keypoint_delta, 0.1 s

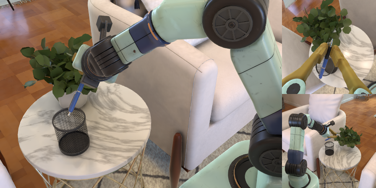R -123 408 568, -33 63 71, 87 50 -4, 8. Camera 1104, -1 65 76, 100 1 0

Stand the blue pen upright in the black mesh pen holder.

R481505487500484510493477517
